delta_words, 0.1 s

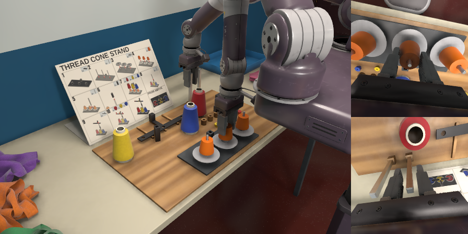R 63 531 1119, 0 100 -1, -70 -1 -71, 30. L 171 558 825, 0 100 -1, -71 -1 -70, 41. Base. Camera 656, 0 53 85, 100 0 0

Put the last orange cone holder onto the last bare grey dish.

R right 0 L down 6 tipaway 0 close 5 B500500500
